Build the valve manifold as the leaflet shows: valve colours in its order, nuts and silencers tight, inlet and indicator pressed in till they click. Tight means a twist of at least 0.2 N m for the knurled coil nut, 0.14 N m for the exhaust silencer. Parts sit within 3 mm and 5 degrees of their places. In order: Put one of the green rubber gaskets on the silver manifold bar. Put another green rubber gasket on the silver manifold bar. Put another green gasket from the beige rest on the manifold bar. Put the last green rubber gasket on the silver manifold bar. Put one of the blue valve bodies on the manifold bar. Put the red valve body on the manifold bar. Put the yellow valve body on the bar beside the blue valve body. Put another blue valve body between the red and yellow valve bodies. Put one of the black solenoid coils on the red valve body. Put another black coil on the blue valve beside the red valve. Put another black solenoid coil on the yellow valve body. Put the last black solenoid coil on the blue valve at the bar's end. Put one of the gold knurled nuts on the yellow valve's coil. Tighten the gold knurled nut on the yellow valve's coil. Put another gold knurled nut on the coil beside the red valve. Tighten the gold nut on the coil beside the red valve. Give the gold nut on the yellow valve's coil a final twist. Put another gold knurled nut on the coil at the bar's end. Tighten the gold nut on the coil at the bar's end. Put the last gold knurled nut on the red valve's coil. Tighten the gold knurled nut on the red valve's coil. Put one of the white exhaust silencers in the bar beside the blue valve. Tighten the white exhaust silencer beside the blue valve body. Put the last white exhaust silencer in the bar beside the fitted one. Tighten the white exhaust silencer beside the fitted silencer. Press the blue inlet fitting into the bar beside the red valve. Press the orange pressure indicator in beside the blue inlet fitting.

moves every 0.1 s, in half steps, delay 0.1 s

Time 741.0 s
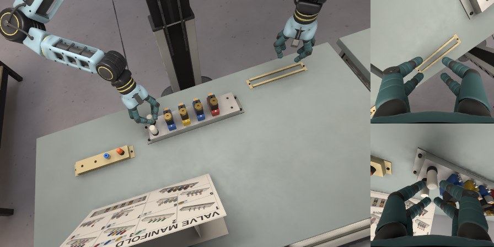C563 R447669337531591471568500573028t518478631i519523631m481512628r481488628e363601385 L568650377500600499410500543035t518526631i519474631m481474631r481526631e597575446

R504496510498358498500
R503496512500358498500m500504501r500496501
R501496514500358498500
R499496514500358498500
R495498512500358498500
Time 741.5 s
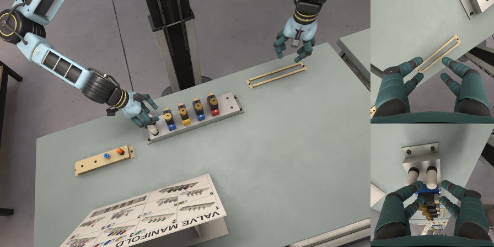C563 R448669339541590512473500596033t518475631i519525631m481524631r481476631e367601380 L568650377500600500410500543035t518526631i519474631m481474631r481526631e597575446

R492498510500358500500
R490498508500358500500
R490498506500358502500
R488500505498360502500
R488500501498360502500
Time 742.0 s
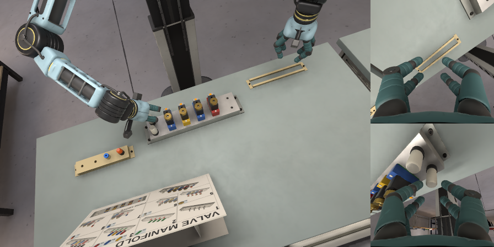C563 R446668342516590541406501535033t518475631i519525631m481524631r481476631e382605369 L568650377500600500410500543035t518526631i519474631m481474631r481526631e597575446

R488498499498360502500
R488498497498358502500
R488500495498358502500
R490502492498358502500
R494502490498360500500
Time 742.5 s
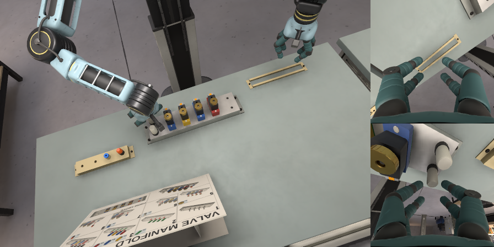C563 R443668341473590534422501437033t518475631i519525631m481524631r481476631e394604362 L568650377500600500410500543035t518526631i519474631m481474631r481526631e597575446

R495502488498360500500
R498500490500368500500
R498500494500406502500
R500498498500450500500
R498500500500484500500
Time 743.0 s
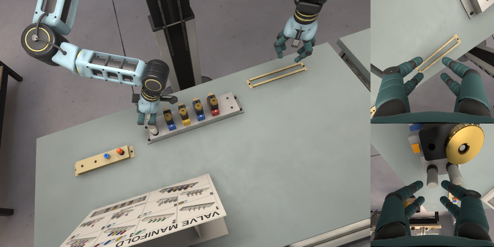C563 R441669338457590492519500402033t518475631i519525631m481524631r481476631e393599360 L568650377500600500410500543035t518526631i519474631m481474631r481526631e597575446

hold
hold
R500498502500502500500t501506500i500495500m500494500r500506500
R502498502500506500500t501512500i500488500m500488500r500512500
R502498502500514500500t500512500m500488500r500512500
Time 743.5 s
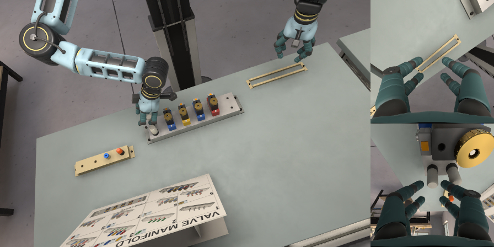C563 R441669338458590489525500403027t519479631i519522631m481521631r481479631e392599360 L568650377500600500410500543035t518526631i519474631m481474631r481526631e597575446

R500498502500526500500t500502499i500497499m500497499r500503499
R498500506500554500500t500504497i500494497m500495497r500505497
R498500508500582500500t500508496i500488495m500491495r500509495
R500500510500610500500t500510496i500487495m500489495r500511495
R503498512498626500500t500510497i500487495
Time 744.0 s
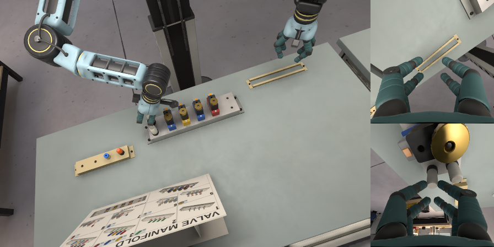C563 R442669339457590505490500400017t518484631i519517630m481509628r481491628e395601360 L568650377500600500410500543035t518526631i519474631m481474631r481526631e597575446

R505498512498636500500
R507498512498638500500i500487495m500496499r500504499
R506500510500640498500
R508500508500640498500
R508500504500640500500
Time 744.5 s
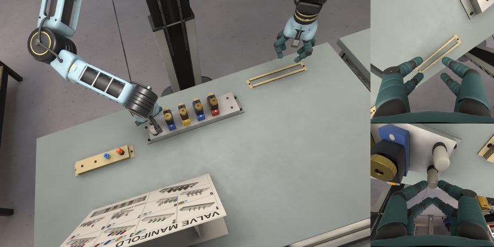C563 R443669341476590536416500446017t518485631i519517630m481506627r481494627e393604362 L568650377500600500410500543035t518526631i519474631m481474631r481526631e597575446

R508498504500640500500
R508498502500640500500
R508500500500640498500
R508500498500638498500
R506500496500638498500
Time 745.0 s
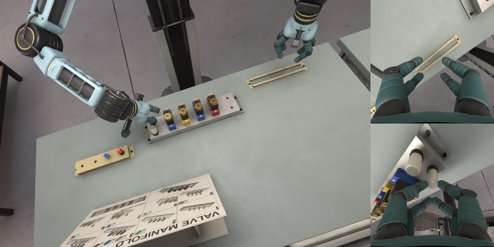C563 R447669341523590536415500553016t518485631i519517630m481506628r481494628e380605370 L568650377500600500410500543035t518526631i519474631m481474631r481526631e597575446

R506500494500640500500
R504500494500640498500
R502500492500640498500
R500500492500638498500
R498500492500638498500
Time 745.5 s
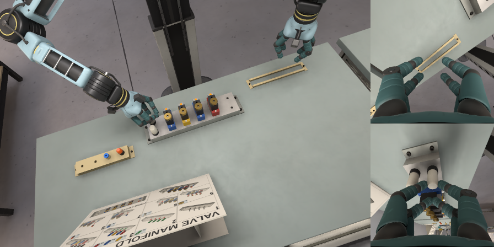C563 R448669338543590499502500600016t518485631i519517630m481506628r481494628e365601381 L568650377500600500410500543035t518526631i519474631m481474631r481526631e597575446

R498500494500640498500
R496500494500640498500
R494498494498634498500
R496498496498596498500
R498498498496552498500
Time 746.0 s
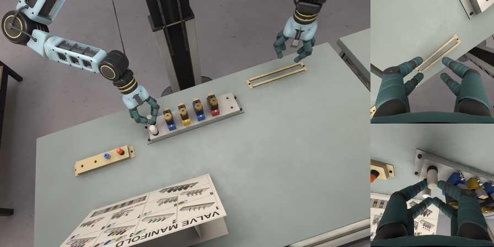C563 R447669336522590464585500552016t518485631i519517630m481506628r481494628e364605385 L568650377500600500410500543035t518526631i519474631m481474631r481526631e597575446

hold
hold
R502498500500500500500
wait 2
R500500502500500500500
hold
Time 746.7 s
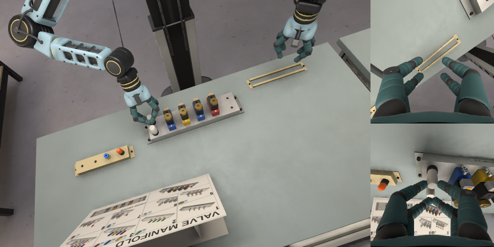C563 R446669335518590460592500539016t519484631i519517630m481506628r481494628e366608385 L568650377500600500410500543035t518526631i519474631m481474631r481526631e597575446

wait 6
Rt500508497i499487496
R502498500500498500500t500504499i499494498m500498499r500502499
R502498500500488500500t500499500i500501500m500501500r500499500
R504498502500450500500t500498500i500503500m500503500r500498500
R506496506500410500500t500496500i500504500m500504500r500496500
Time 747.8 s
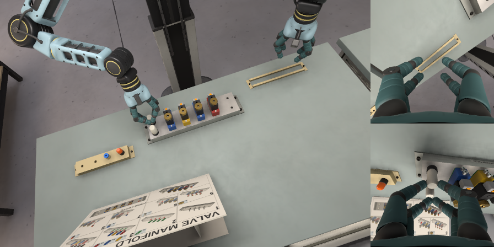C563 R447669335519590461590500543019t519483631i519518630m481507628r481493628e366608385 L568650377500600500410500543035t518526631i519474631m481474631r481526631e597575446

R506496508500378500500t500493500i500508500m500511502r500488502
R506496510500366500500t500493500i500506501m500513503r500487503
R502496510500362498500t500496500i500503500m500512502r500488502
R503496512500360498500t500499500m500508501r500493501
R501498512500360498500m500504501r500496501
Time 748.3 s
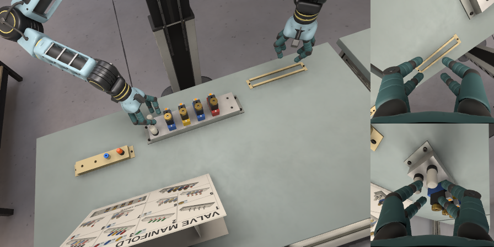C563 R448669338541591490523500597033t519475631i519525631m481521630r481479630e363601384 L568650377500600500410500543035t518526631i519474631m481474631r481526631e597575446

R499498514500358498500m500502501r500497501
R497498512500358498500
R495498512500358498500m500501500
R493498512500358500500
R490498510500360502500
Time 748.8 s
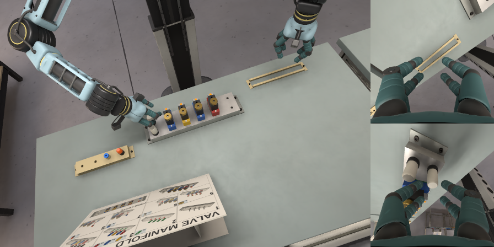C563 R448669341531590531428501570033t519475631i519524631m481524631r481476631e373605375 L568650377500600500410500543035t518526631i519474631m481474631r481526631e597575446

R488498507500360502500
R488498505498360502500i500500501
R488500501498358502500
R488500499498358502500
R488500497498358502500
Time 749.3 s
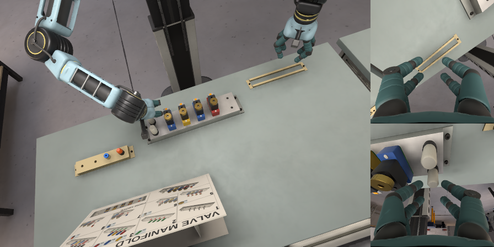C563 R445669342490590542403501474033t519475631i519525631m481525631r481475631e389606365 L568650377500600500410500543035t518526631i519474631m481474631r481526631e597575446

R488498495498360502500
R490500492498360502500
R494502490498360502500
R496502490500360502500
R498500490500368500500
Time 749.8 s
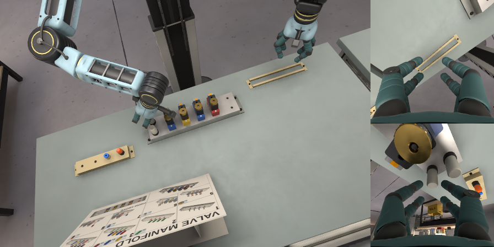C563 R442669339458590511474500404033t519475631i519525631m481525631r481475631e395603361 L569650377500600500410500543035t518526631i519474631m481474631r481526631e597575446

R498500494500406500500
R498500498500450500500
hold
hold
hold
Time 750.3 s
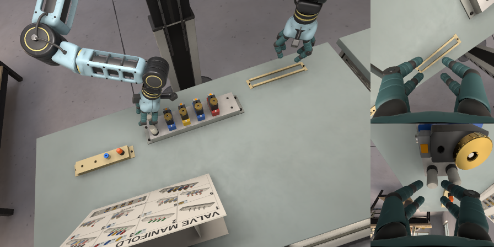C563 R442669338458590489526500403033t519475631i519524631m481525631r481475631e393600360 L568650377500600500410500543035t518526631i519474631m481474631r481526631e597575446

Rt500506500i500493500m500495500r500506500
R498498502500504500500t500512500i500487500m500488500r500512500
R498498502500512500500t500512500r500512500
R498498504500526500500t500505500i500494500m500495500r500506500
R498500506500554500500t500499499i500499499m500495500r500504500
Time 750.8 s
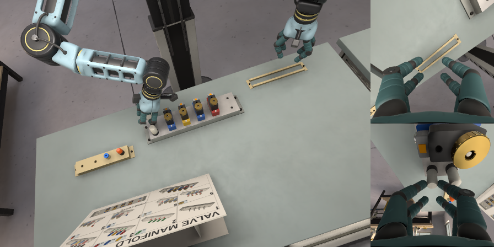C563 R442669338457590490522500402018t519483632i519517633m481515631r481486631e393600360 L568650377500600500410500543035t518526631i519474631m481474631r481526631e597575446

R498500508500582498500t500505498i500491497m500496499r500504498
R498500510500610498500t500510496i500485494m500491496r500510495
R501500512500626500500t500513496i500481492m500488494r500513494
R503500512500636500500
R505500512500638500500m500494497r500506497
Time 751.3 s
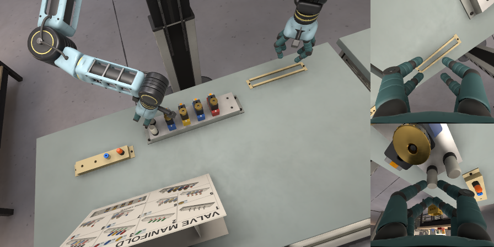C563 R442669340462590520454500411016t519484631i519516632m481507628r481494628e395603361 L569650377500600500410500543035t518526631i519474631m481474631r481526631e597575446

R506500510500640500500
R506500510500640500500
R508500508500640500500
R508500506500640500500
R508500502500640498500
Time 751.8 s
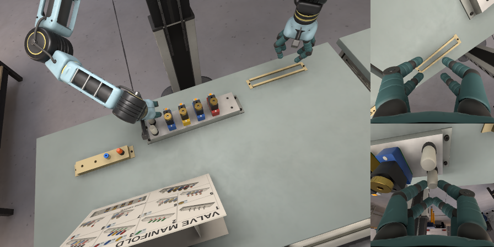C563 R445669341497590543400500494016t519485631i519517632m481507628r481495628e389606365 L568650377500600500410500543035t518526631i519474631m481474631r481526631e597575446

R510500500500640498500
R508500498500640498500
R508500496502640498500
R506500496502638498500
R506500494500638498500
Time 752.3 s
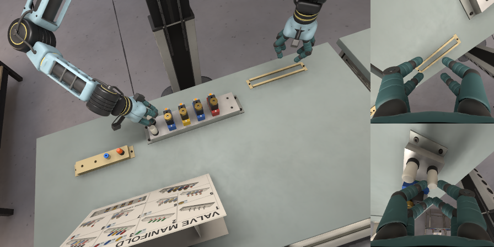C563 R448669340536590524444500583016t519484631i519516632m481507628r481495628e373605375 L568650377500600500410500543035t518526631i519474631m481474631r481526631e597575446

R504500494500640498500
R502500492500640498500
R500500492500640498500
R498500492500638498500
R496500494498638498500
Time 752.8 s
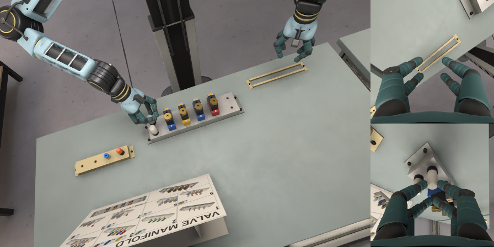C563 R448669337538591482542500591016t518485631i519516632m481507628r481495628e363601384 L568650377500600500410500543035t518526631i519474631m481474631r481526631e597575446

R496498494498632498500
R498498496496596498500
hold
hold
R502498498
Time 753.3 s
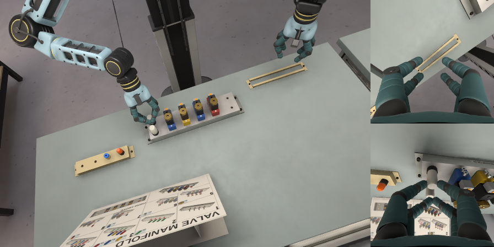C563 R446669336518590460592500540016t519484631i519516632m481507628r481495628e366608386 L568650377500600500410500543035t518526631i519474631m481474631r481526631e597575445

hold
R500500502500500500500
hold
hold
hold
R502498500498496500500t500509496i500484494m500495498r500505498
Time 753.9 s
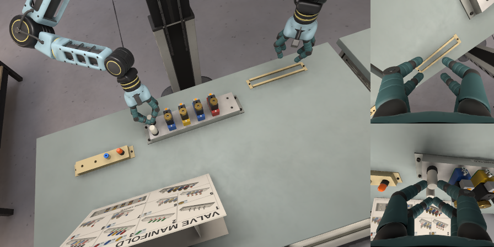C563 R446669336517590460592500539016t519484631i519516632m481507628r481495628e366609386 L568650377500600500410500543035t518526631i519474631m481474631r481526631e597575446

R504498500498486500500t500504499i500493498m500498499r500502499
R506496502500450500500t500499500i500501500m500501500r500499500
R508496504500410500500t500498500i500503500m500503500r500497500
R508496506500378500500t500496500i500505500m500505500r500495500
R506496508498366498500t500492500i500509500m500512502r500487502
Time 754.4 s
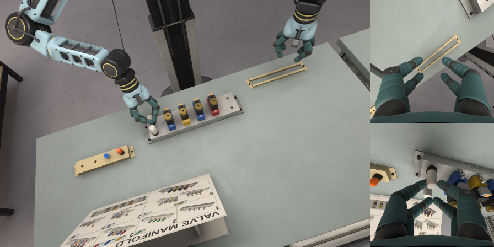C563 R447669336526590466580500560020t519482632i519518632m481508628r481493628e365606386 L568650377500600500410500543035t518526631i519474631m481474631r481526631e597575446

R504496510498362498500t500492499i500506499m500512502r500486502
R503496512500360498500t500497499m500511502r500488502
R499496512500358498500
R499496512502358498500m500504501r500496501
R497498512500358498500
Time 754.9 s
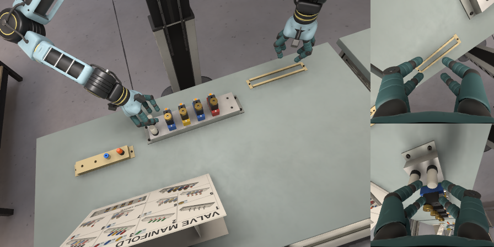C563 R448669339543590503493500600034t519475631i519525631m481522630r481478630e365602382 L568650377500600500410500543035t518526631i519474631m481474631r481526631e597575446

R497498512500358498500
R492498510500358500500
R490498510500360500500
R488498507498360502500
R488498505498360502500
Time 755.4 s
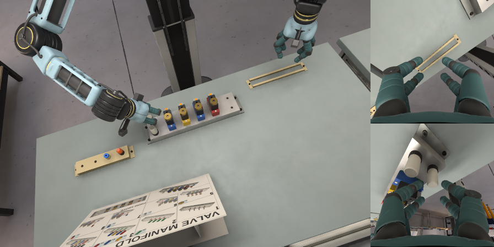C563 R447669341520590539410501544033t519475631i519525631m481524631r481476631e380606371 L568650377500600500410500543035t518526631i519474631m481474631r481526631e597575446

R488498501498358502500
R488498499498358502500r500499500
R488500497498358502500
R490500494498360502500
R490502492498360502500
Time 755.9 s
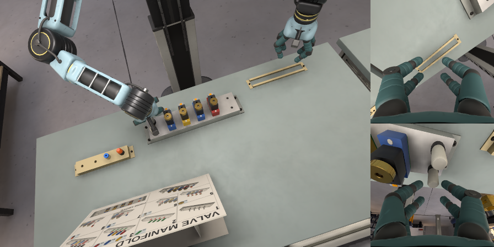C563 R444669341477590537416501445033t519475631i519525631m481524631r481476631e393605363 L568650377500600500410500543035t518526631i519474631m481474631r481526631e597575446

R492502490498360500500
R496502490498360500500
R498500490500368500500
R498500494500406502500
hold
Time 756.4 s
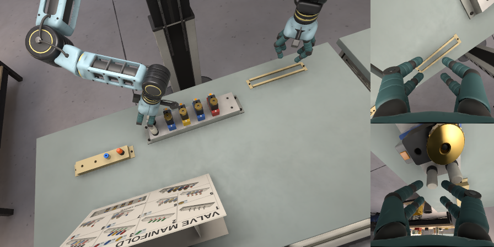C563 R442669338457590498504499400033t519475631i519525631m481524631r481475631e394601361 L569650377500600500410500543035t518526631i519474631m481474631r481526631e597575446

R500500500500484500500
hold
hold
R498498502t500505500i500495500m500494500r500505500
R498496502500504500500t500511500i500489500m500488500r500511500
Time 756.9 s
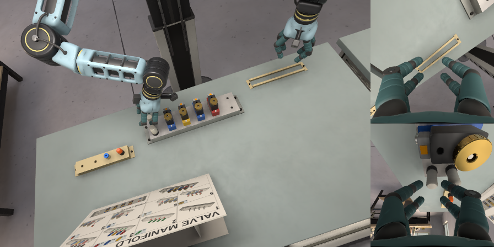C563 R442669337458590489526500403033t519475631i519524631m481524631r481475631e393600361 L568650377500600500410500543035t518526631i519474631m481474631r481526631e597575446

R498498502500512500500t500511500i500489500m500488500r500511500
R498498504500526500500t500506500i500491500m500495500r500510500
R498500506500554500500t500498500i500501500m500496500r500504500
R498500508500582500500t500503499i500496499m500497499
R498500510500610500500t500507498i500491497m500492497r500505498
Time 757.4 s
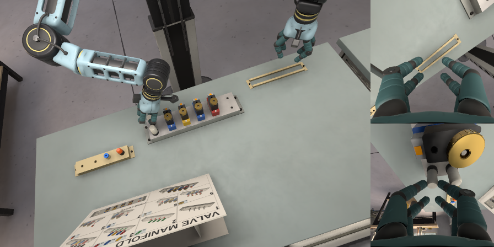C563 R442669338457590493516500401018t519483632i519517632m481513631r481487631e394600360 L568650377500600500410500543035t518526631i519474631m481474631r481526631e597575446

R501500512500626500500t500511496i500485494m500488494r500510495e508504500
R503500512500636500500t500511496i500484494m500488495r500511495e498502502
R505498512500638500500
R506498510500640500500t500509497m500494497
R506498510500640498500
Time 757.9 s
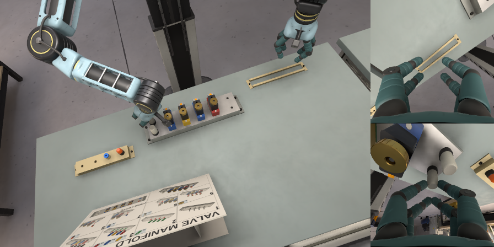C563 R443669341469590531429500429016t519485631i519517631m481505628r481493628e395602361 L569650377500600500410500543035t518526631i519474631m481474631r481526631e597575446

R508500508500640498500
R510498506500640498500
R510500504500640500500
R510498502500640500500
R510500498500640498500
